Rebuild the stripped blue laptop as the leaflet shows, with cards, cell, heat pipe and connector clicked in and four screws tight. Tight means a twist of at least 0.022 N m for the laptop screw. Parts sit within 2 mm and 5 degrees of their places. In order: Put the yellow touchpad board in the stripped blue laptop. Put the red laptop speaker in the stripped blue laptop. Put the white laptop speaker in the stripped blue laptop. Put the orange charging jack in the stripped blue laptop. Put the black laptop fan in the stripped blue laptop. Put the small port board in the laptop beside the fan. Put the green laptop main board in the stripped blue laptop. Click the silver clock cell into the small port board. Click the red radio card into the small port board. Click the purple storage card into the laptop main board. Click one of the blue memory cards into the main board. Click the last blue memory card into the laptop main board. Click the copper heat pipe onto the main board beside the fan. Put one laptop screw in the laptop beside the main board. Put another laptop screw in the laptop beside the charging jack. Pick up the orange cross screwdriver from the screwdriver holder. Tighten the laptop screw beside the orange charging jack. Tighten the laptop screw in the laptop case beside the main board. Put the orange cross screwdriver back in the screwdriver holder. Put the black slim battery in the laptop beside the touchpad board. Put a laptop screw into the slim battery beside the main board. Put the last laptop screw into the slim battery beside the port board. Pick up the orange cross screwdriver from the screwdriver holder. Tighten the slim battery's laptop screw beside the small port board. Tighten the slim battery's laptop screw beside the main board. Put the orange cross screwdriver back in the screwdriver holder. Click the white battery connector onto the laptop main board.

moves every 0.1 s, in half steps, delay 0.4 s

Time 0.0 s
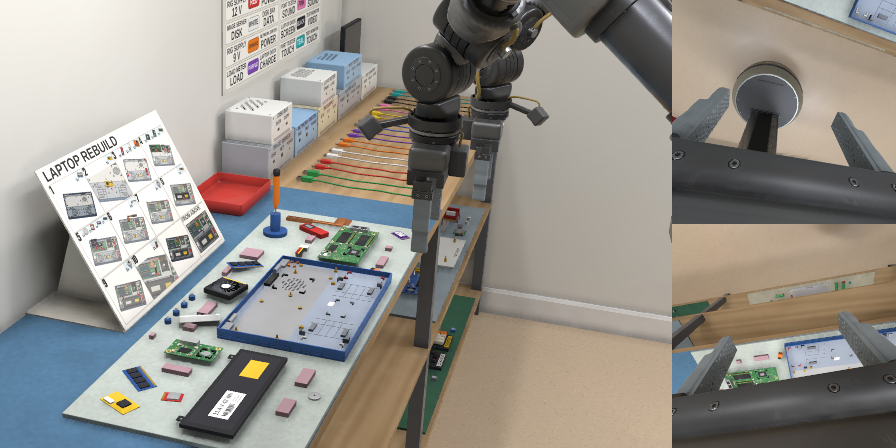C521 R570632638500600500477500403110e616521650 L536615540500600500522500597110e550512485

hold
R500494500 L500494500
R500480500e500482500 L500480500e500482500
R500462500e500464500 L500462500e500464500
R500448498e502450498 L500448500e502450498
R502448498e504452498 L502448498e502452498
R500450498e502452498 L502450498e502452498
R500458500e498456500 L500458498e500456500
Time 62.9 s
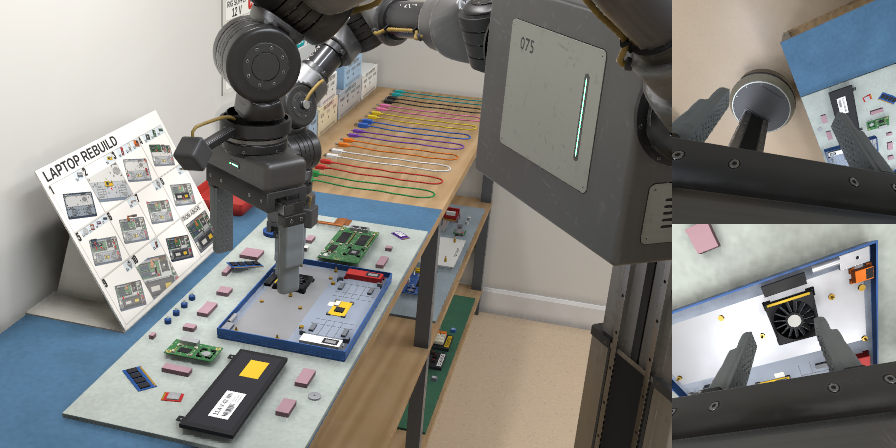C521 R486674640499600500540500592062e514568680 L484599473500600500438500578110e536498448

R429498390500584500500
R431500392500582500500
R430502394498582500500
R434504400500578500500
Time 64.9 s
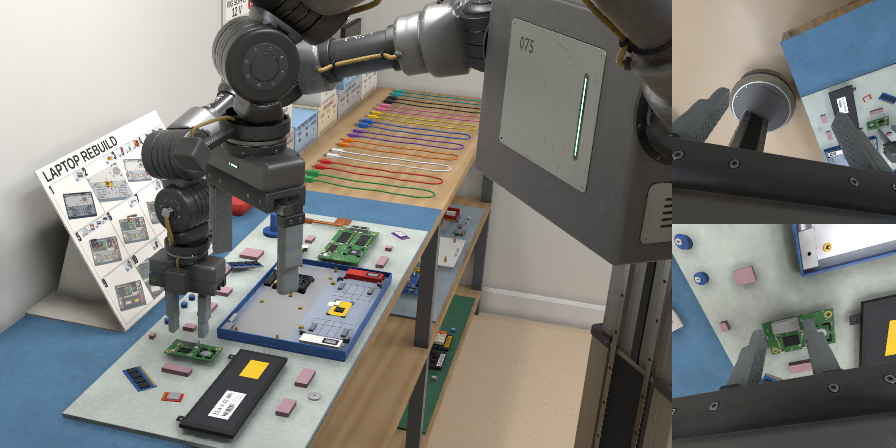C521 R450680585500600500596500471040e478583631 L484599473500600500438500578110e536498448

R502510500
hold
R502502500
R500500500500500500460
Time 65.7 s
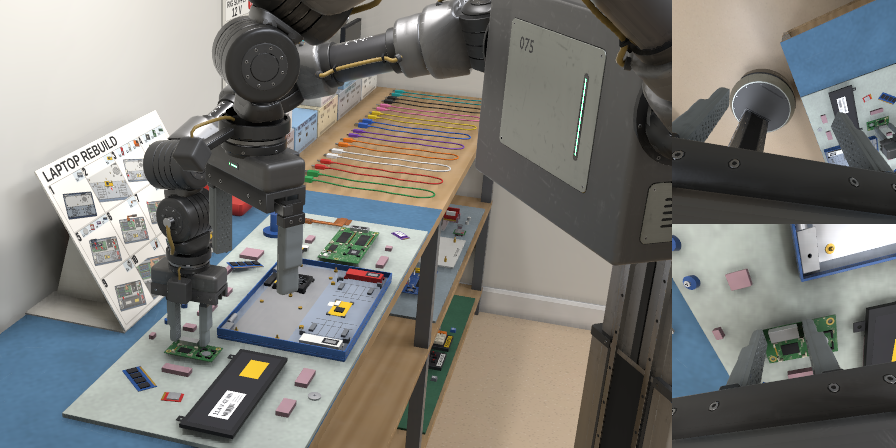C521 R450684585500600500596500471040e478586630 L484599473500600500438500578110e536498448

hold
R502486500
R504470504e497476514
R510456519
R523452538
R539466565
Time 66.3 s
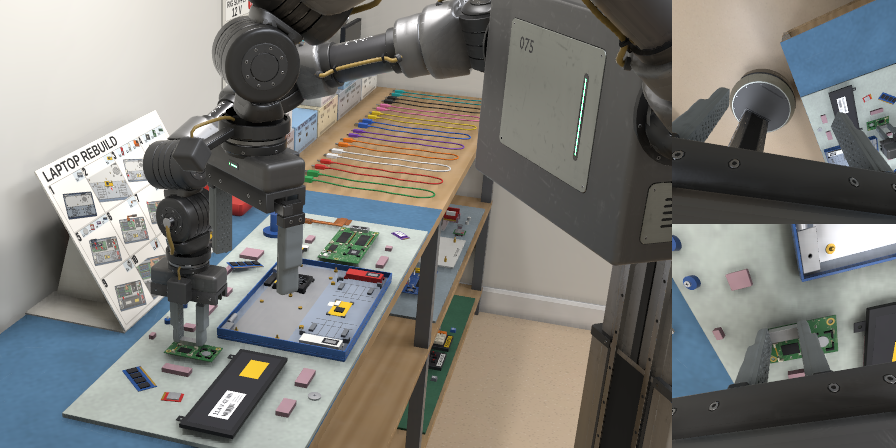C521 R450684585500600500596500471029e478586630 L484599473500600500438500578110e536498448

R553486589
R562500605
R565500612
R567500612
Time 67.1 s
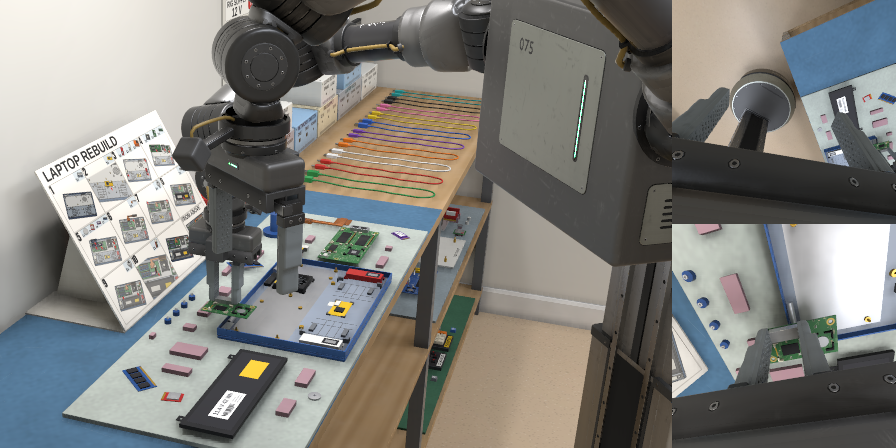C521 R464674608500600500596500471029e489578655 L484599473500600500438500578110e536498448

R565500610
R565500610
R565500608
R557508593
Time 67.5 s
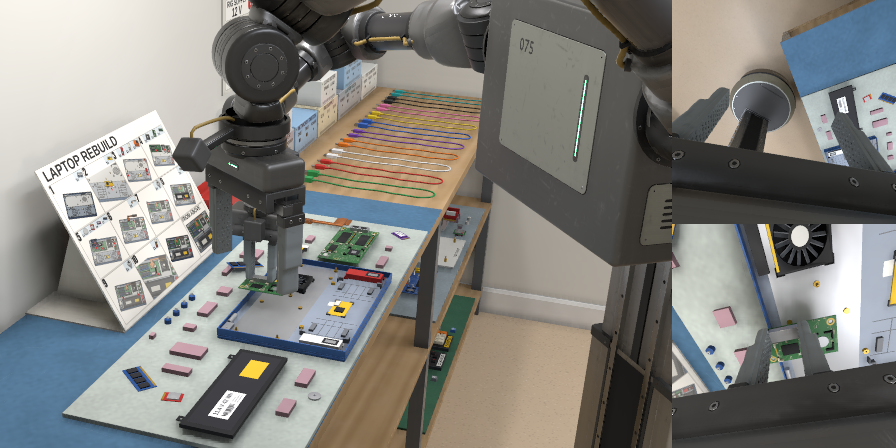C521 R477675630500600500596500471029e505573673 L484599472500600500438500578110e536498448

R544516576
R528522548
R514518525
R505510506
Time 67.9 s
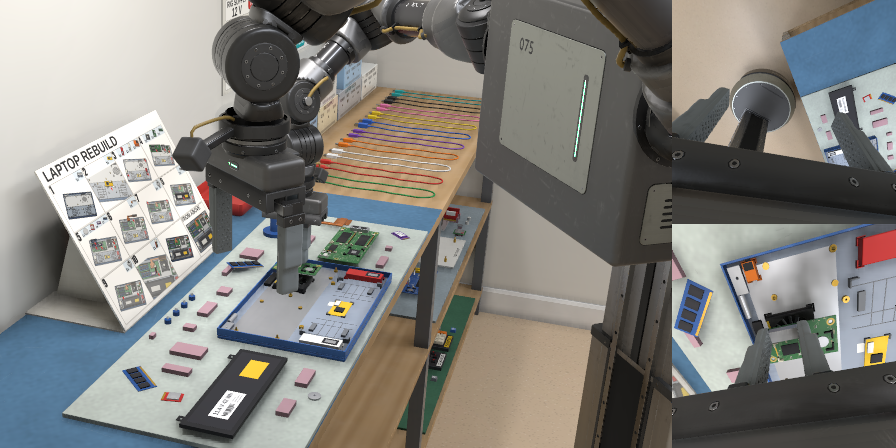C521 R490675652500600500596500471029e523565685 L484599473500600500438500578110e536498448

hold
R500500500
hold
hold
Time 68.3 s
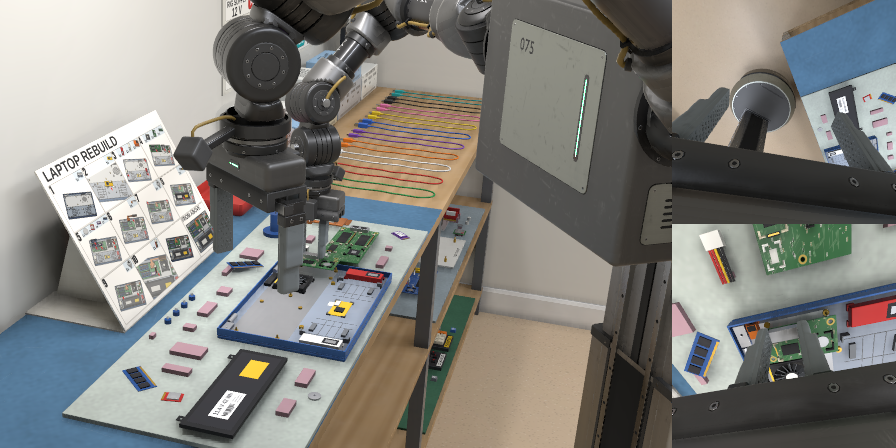C521 R497678663500600500596500471029e529562688 L484599473500600500438500578110e536498448

hold
R500504498
R500508498
R500510500
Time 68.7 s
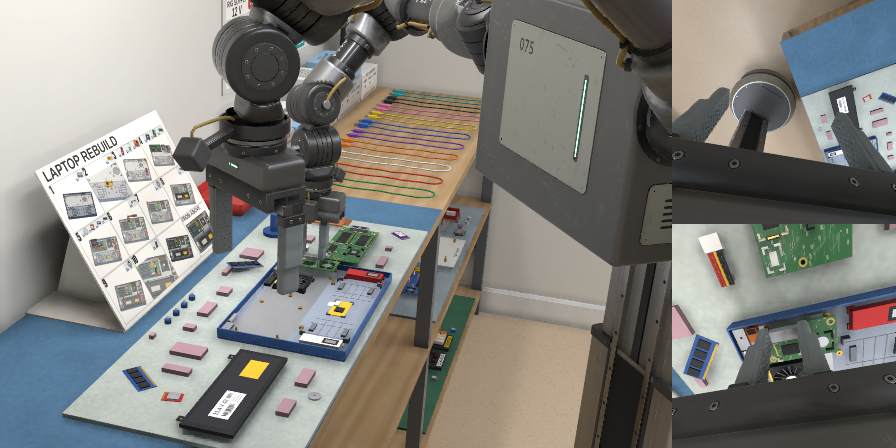C521 R497679663500600500596500471029e529563688 L484599473500600500438500578110e536498448

R500510500
R500510498
R500510498
R500508500
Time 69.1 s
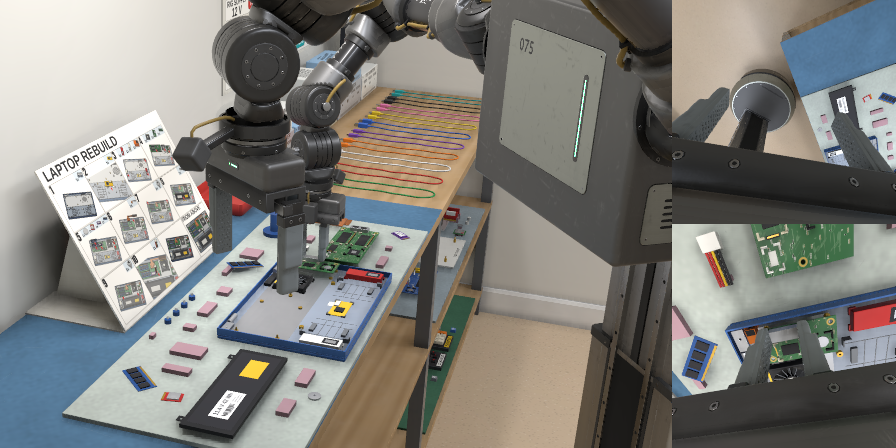C521 R497680663500600500596500471029e529563688 L484599473500600500438500578110e536498448

R500506500
hold
hold
R500502500500500500514
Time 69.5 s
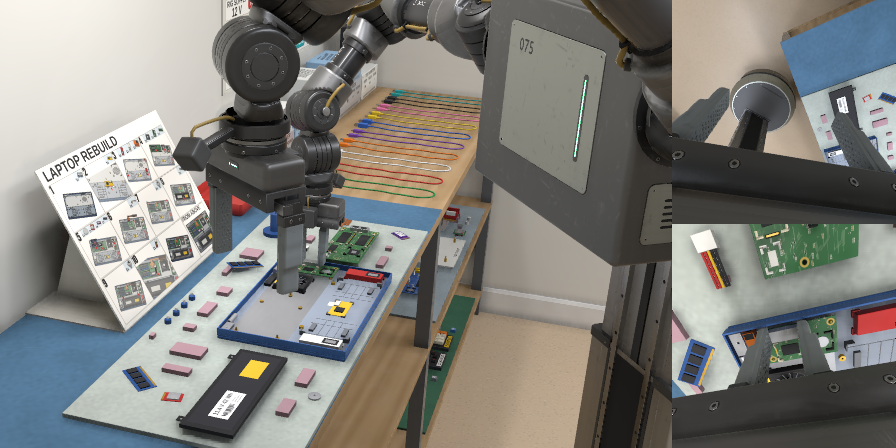C521 R497682663500600500596500471029e528564687 L484599473500600500438500578110e536498448

R500502500500500500504
hold
hold
hold
hold
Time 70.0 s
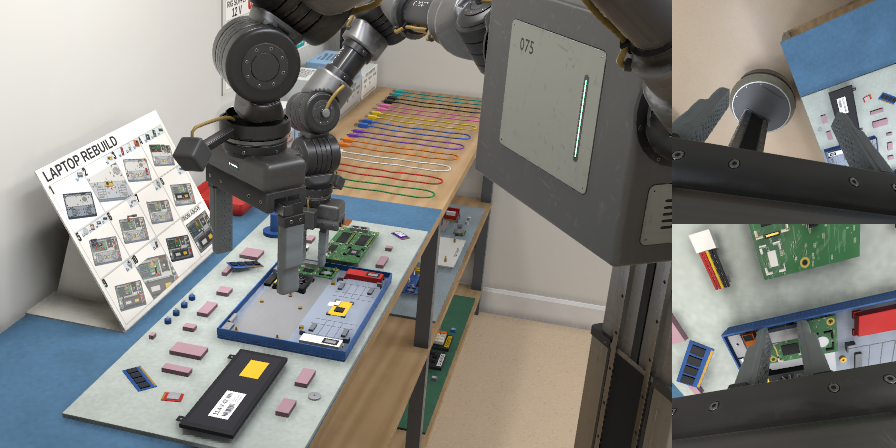C521 R497683663500600500596500471029e527565687 L484599473500600500438500578110e536498448

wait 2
R500494500
R500488500
R500480500
R502472500
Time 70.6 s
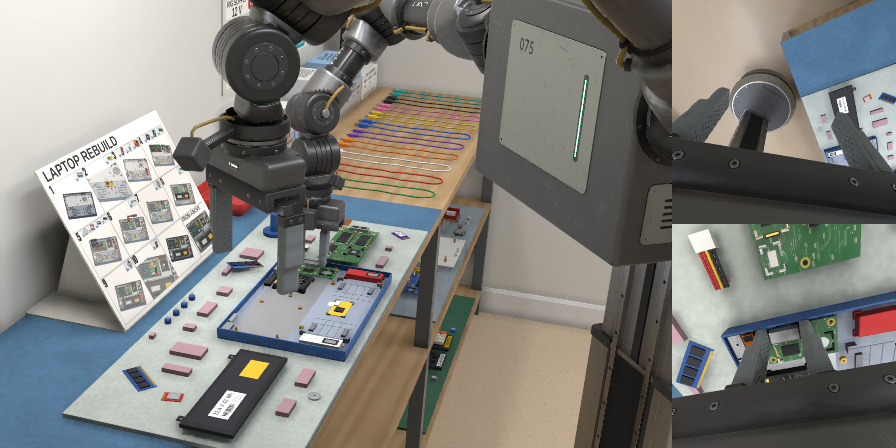C521 R497683663500600500596500471033e527565687 L484599473500600500438500578110e536498448

R505466506
R511466517500500500540
R523476538500500500540
R535490559500500500540
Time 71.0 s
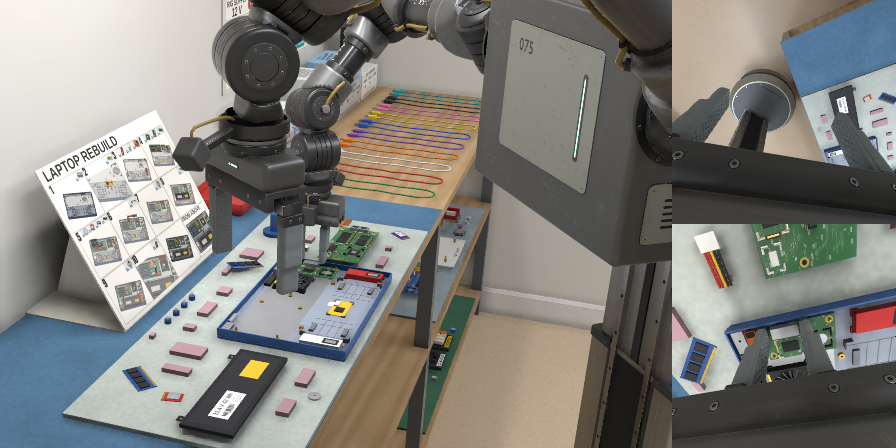C521 R497680663500600500596500471033e528564688 L484599473500600500438500578110e536498448

R549498582500500500540e553472516 Le500498500
R556500595500500500540
R556504595
R551510584
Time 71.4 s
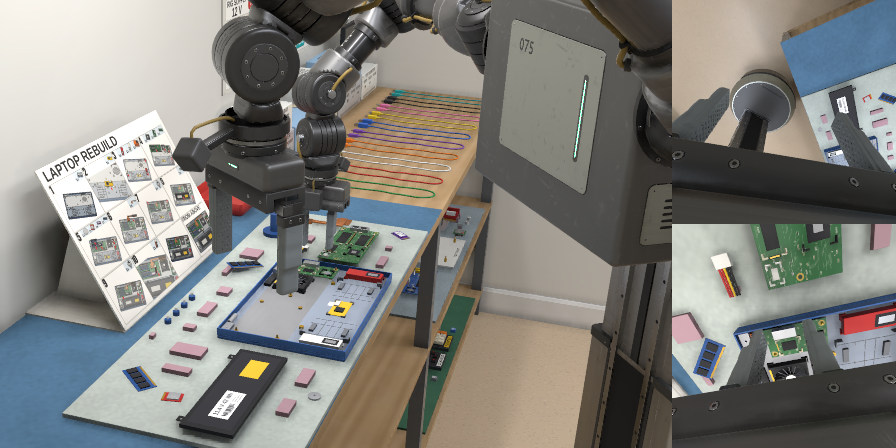C521 R500674668500600500596500471047e533559690 L484599472500600500438500578110e536498448

R537518565
R522526544
R512526521
R505520506
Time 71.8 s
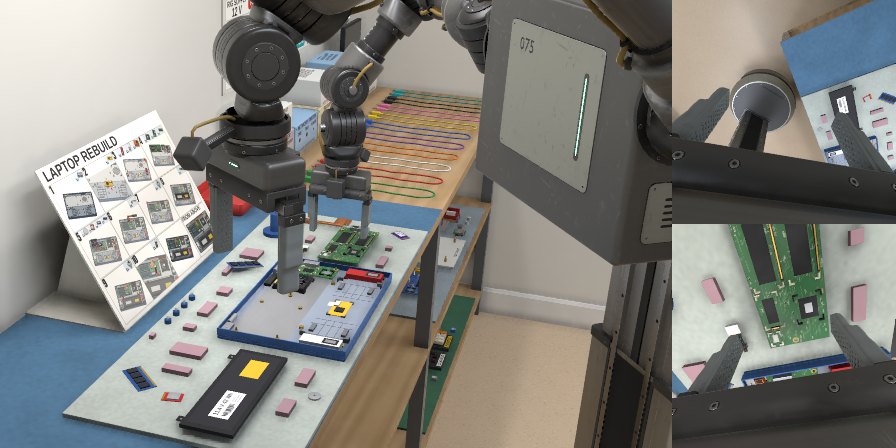C521 R511675686500600500596500471094e543554692 L484599473500600500438500578110e536498448

hold
R500502500
R500500500
R500500500
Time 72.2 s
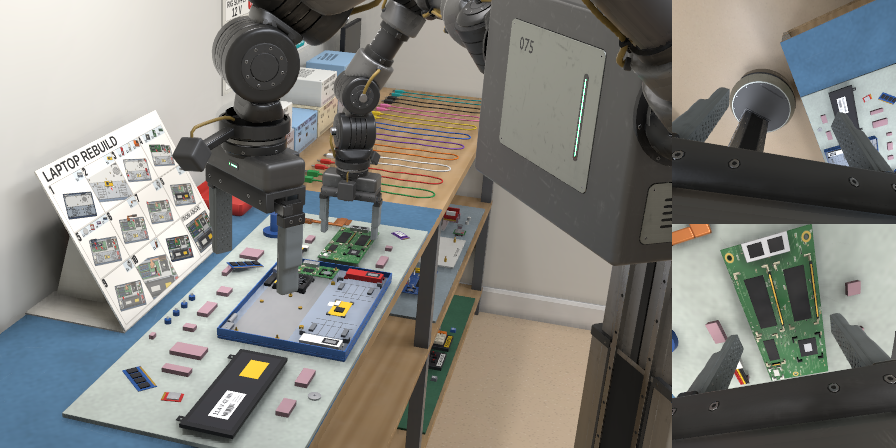C521 R515680694500600500596500471094e543554693 L484599473500600500438500578110e536498448

hold
hold
R500504500
R502508500
R502516500
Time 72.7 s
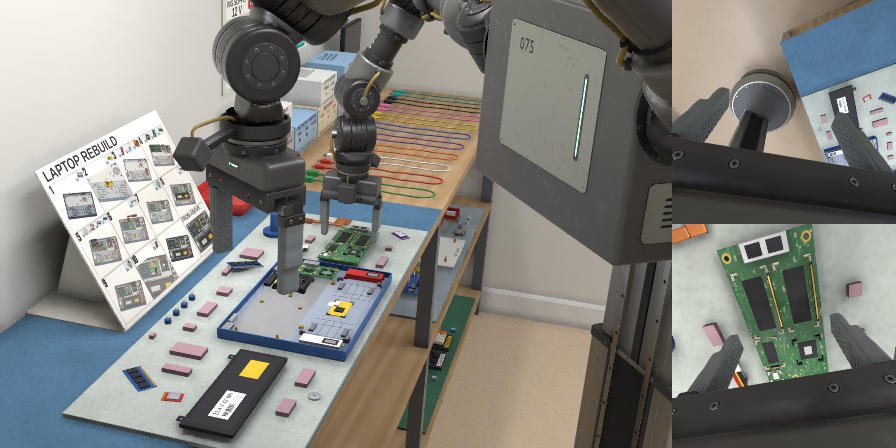C521 R515681694500600500596500471094e542554692 L484599473500600500438500578110e536498448

R502520498
R502520498
R502512500
R500506500
hold
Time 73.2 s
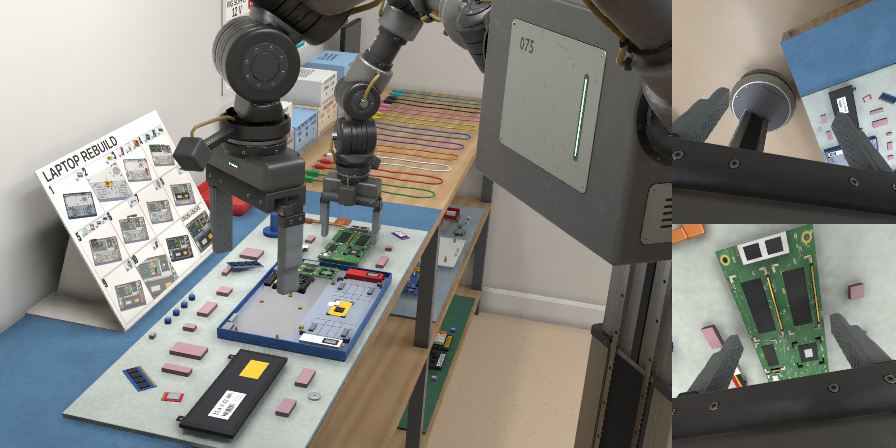C521 R515682694500600500596500471094e541555692 L484599473500600500438500578110e536498448

hold
R500500500500500500460
R500500500500500500460
R500500500500500500460
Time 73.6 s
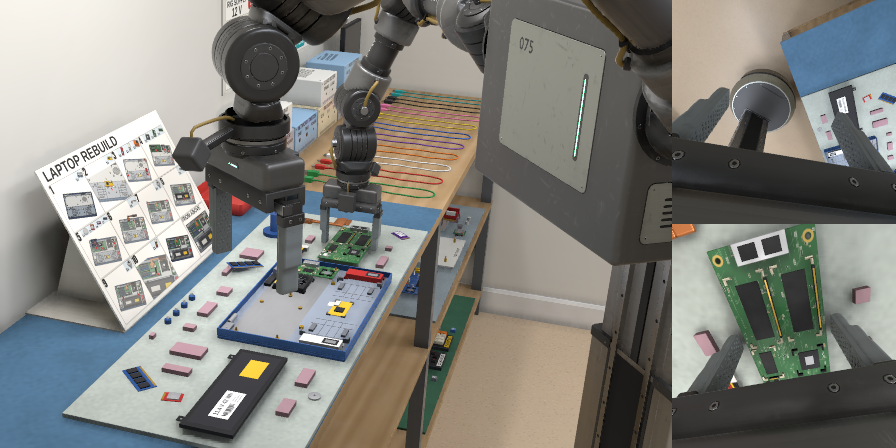C521 R516685694500600500596500471094e539557692 L484599473500600500438500578110e536498448

R500500500500500500490
R502500500500500500490
R502500500500500500490
hold
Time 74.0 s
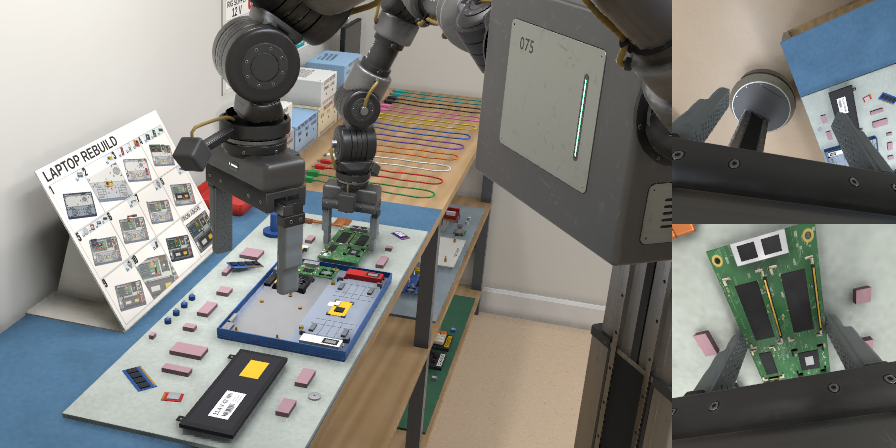C521 R515685694500600500596500471084e539557692 L484599473500600500438500578110e536498448

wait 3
R500486500
R498470498500496500500
R495450488500486500500
R490440471500470500500
R480454448500446500500
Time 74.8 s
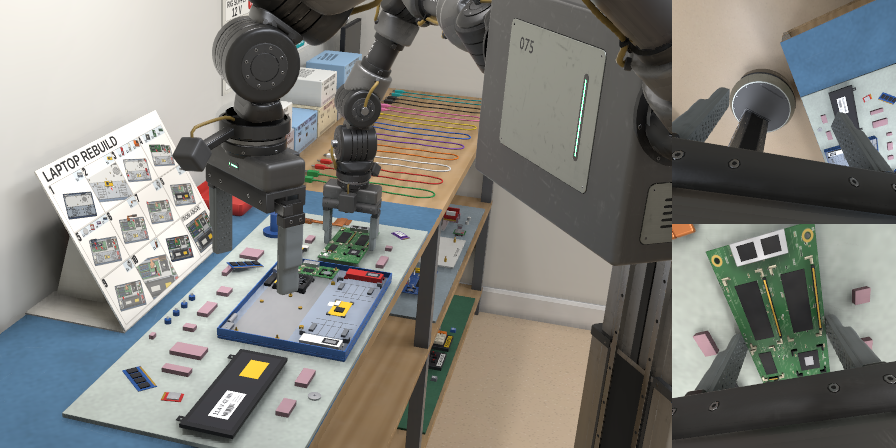C521 R516685694500600500596500471083e539557692 L484599473500600500438500578110e536498448

R472476429500424500500e496504500
R463494415500406500500
R458498406500396500500
R460500404500394498500
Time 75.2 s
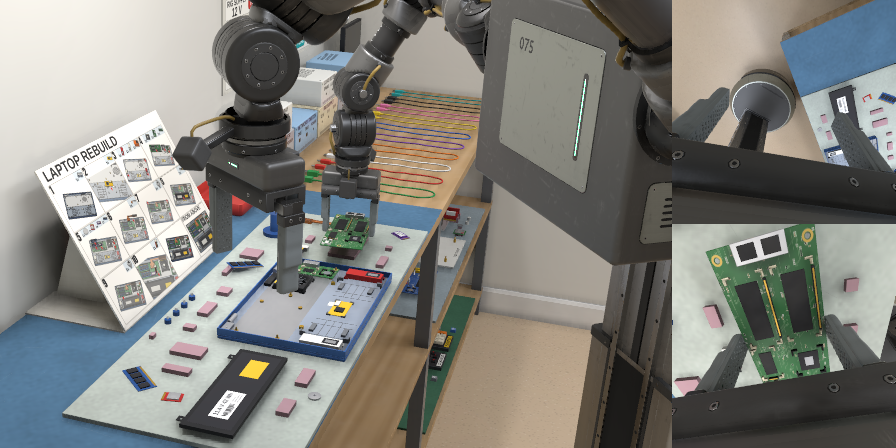C521 R514676690500600500599500485083e544552693 L484599473500600500438500578110e536498448

R462500403500394500500
R462498403500394500500
R462498403498394500500
R460498402498394500500
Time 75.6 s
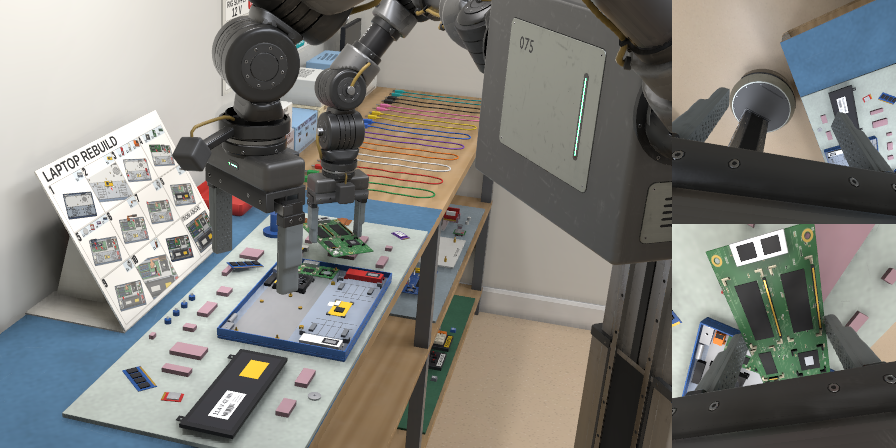C521 R507674673500600500587500549083e541554692 L484599473500600500438500578110e536498448

R460500404500396500500
R460500400500394500500
R460500400500392500500e424542454
R462498403500394500500e422534447
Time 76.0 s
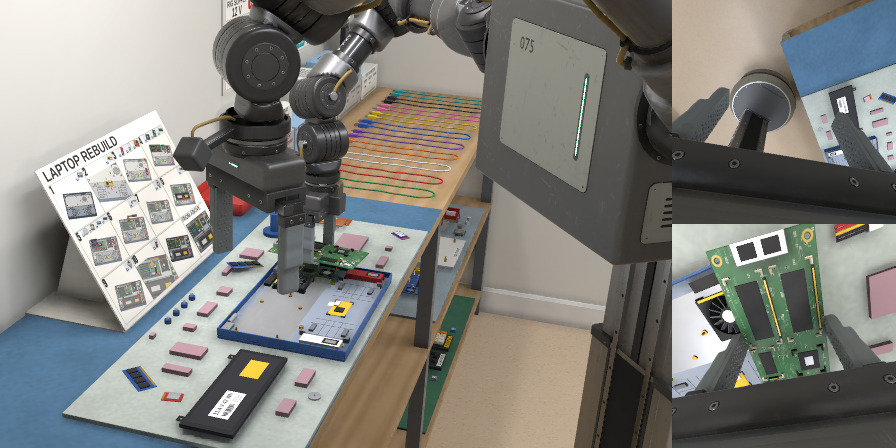C521 R499674654500600500531500595083e530561689 L484599473500600500438500578110e536498448

R462498405500396502500e423532439
R463502409500400500500e427530438
R467508417500408500500e435530438
R473518434500428500500e450526450
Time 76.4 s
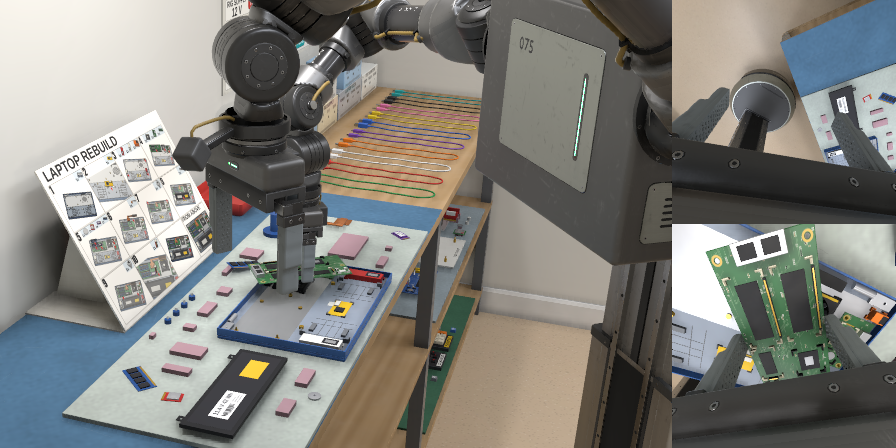C521 R491674635500600500458500591083e516570681 L484599473500600500438500578110e536498448

R482526454500450502500
R492526477498474500500
R497520492498490500500
R500510500
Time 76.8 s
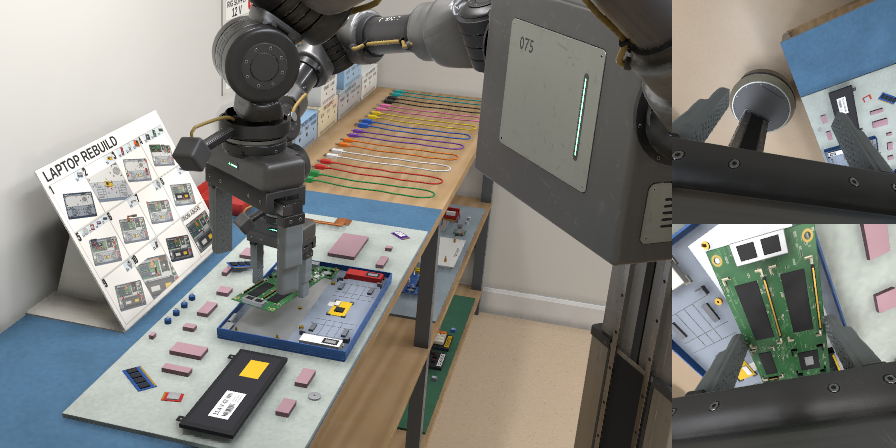C521 R484675617500600500411500545083e501576669 L484599473500600500438500578110e536498448

hold
hold
hold
hold
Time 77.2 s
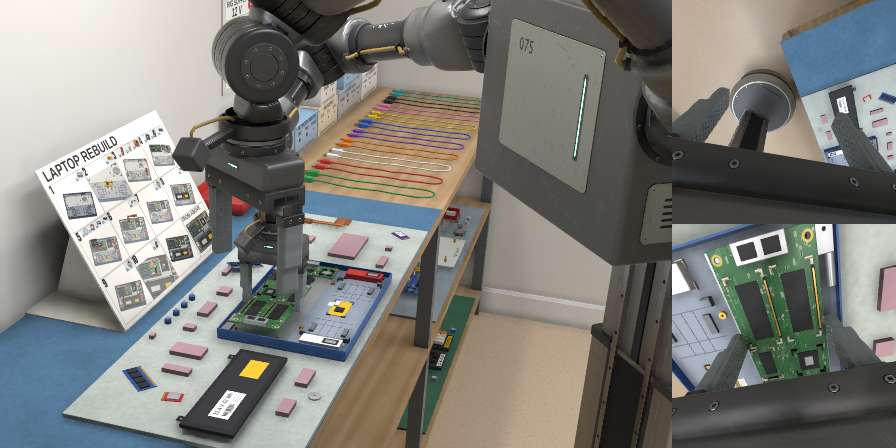C521 R482680613500600500404500529083e497580664 L484599473500600500438500578110e536498448

hold
R500504500500498500500
R500508498
R500510498
R500510498
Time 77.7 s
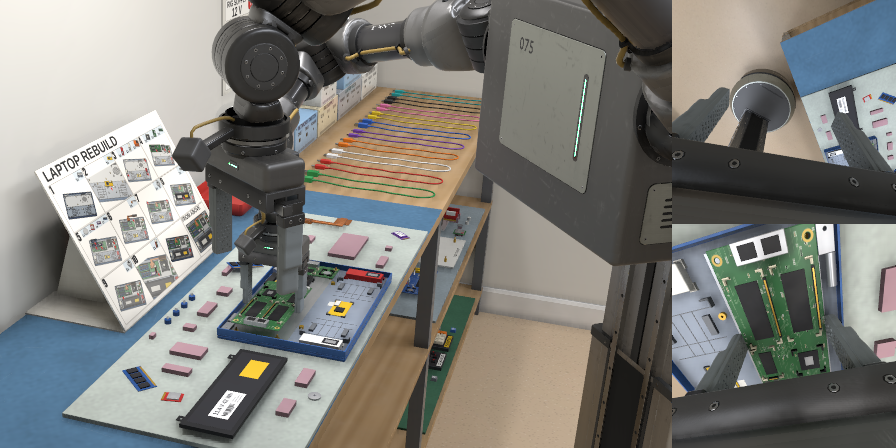C521 R482680613500600499404500529083e497580664 L484599472500600500438500578110e536498448

R500512500
R500510500
R500508500
hold
